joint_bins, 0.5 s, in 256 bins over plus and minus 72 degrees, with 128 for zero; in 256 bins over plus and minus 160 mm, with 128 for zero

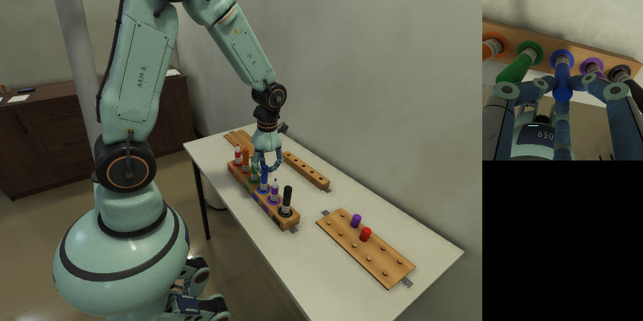R joints 1 11 126 1 35 104, 356 -3 140, -1 0 -100, -26 -96 0, 18, tips 0 -17 146, 15 9 146, -15 8 146. Torso joints 252. Base. Camera -7 -508 609, 39 72 -58, 87 -49 -2

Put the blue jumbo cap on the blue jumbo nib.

128 128 128 128 129 128 56 128 112 133 144 138 135 110 138 135 128 128 128 128
